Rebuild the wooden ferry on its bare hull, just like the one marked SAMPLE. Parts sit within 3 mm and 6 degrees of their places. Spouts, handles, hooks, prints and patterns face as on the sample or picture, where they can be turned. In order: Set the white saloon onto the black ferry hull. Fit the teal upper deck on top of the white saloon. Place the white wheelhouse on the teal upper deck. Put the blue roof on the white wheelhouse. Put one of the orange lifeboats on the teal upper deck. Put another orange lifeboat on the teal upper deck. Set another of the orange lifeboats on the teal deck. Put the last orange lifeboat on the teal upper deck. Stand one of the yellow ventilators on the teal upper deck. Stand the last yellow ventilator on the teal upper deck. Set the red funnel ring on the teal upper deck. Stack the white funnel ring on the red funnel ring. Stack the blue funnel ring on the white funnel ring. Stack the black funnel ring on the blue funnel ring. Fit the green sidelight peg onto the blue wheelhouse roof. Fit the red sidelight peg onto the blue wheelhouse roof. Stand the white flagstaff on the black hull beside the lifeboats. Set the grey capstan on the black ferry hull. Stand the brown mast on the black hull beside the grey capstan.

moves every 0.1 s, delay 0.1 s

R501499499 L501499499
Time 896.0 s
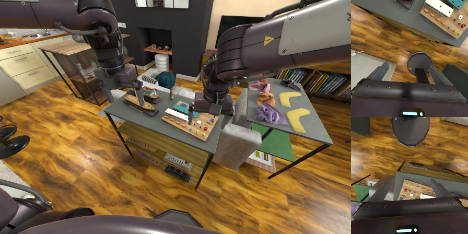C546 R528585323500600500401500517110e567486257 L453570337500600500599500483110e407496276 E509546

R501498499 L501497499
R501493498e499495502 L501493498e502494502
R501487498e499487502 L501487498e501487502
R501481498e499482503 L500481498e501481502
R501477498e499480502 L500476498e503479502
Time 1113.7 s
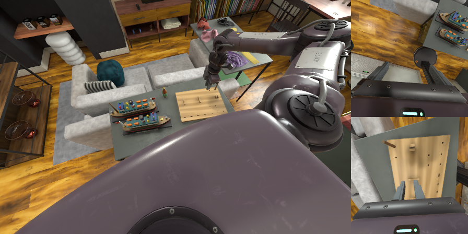C565 R554650377499600500519500402022e594549324 L378562249500600500586500551110e410489179 E469565

R542497530
R534499525
R526501519
R518502511
R510501506501500499500
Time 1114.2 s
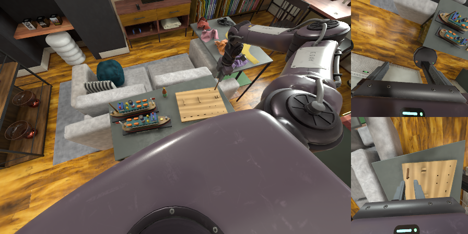C565 R574651392499600500519500402022e591550326 L378562249500600500586500551110e410489179 E469565

R505500502
hold
hold
hold
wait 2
R498499498
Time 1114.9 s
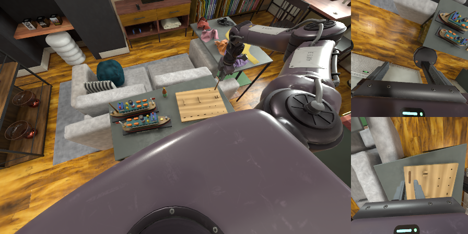C565 R575651393500600500519500402022e590550326 L378562249500600500586500551110e410489179 E469565

hold
hold
hold
R500501498
R500504498499501500500
R500508498
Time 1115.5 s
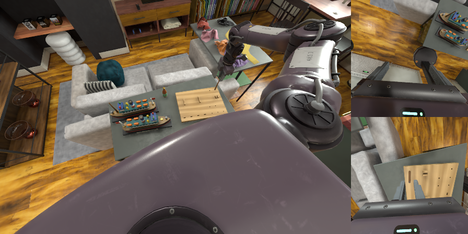C565 R575651393500600500519500402022e590550326 L378562249500600500586500551110e410489179 E469565

R499513498500500500500
R500519498
R500523499
R499525499e487508506
R499524499
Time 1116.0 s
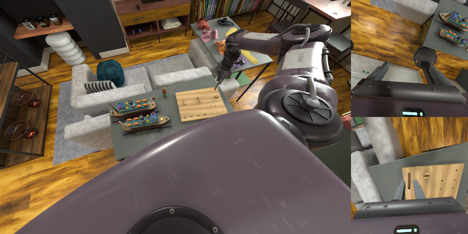C565 R575660392500600500518499402022e587554329 L378562249500600500586500551110e410489179 E469565

R500520499
R500515498
R500509499
R500505498
hold
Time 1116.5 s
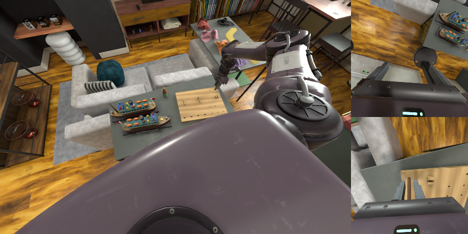C565 R575671392500600499518499402022e582558331 L378562249500600500586500551110e410489179 E469565

R500499499
R500499499500500500478
hold
hold
hold
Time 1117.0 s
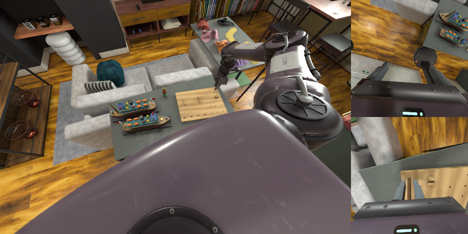C565 R575672392500600500518499402014e582559331 L378562249500600500586500551110e410489179 E469565

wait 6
R500498498
hold
hold
hold
R500493498
R499488497
